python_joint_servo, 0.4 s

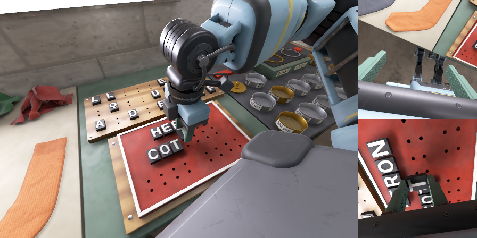R joints 151 51 -104 133 -74 84 0, 388 -198 870, 1 0 -100, -98 19 -1, 37. L joints 169 43 -83 103 -47 115 -108, 378 210 1134, 0 0 -100, 0 -100 0, 110. Torso joints 273. Base. Head -38 48. Camera 216 -48 1171, 53 -41 -74, -61 -79 0
right.servo_j([2.636, 0.894, -1.816, 2.314, -1.297, 1.463, -0.005])
right.gripper.move(0.037)
left.servo_j([2.949, 0.757, -1.451, 1.800, -0.820, 2.011, -1.887])
left.gripper.move(0.110)
torso.move(0.273)
base.move(0.000, 0.000, 0.000)
head.move(-0.662, 0.838)

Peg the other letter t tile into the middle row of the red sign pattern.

right.servo_j([2.643, 0.908, -1.828, 2.358, -1.302, 1.451, 0.022])
right.gripper.move(0.027)
left.servo_j([2.952, 0.756, -1.450, 1.797, -0.819, 2.014, -1.887])
torso.move(0.271)
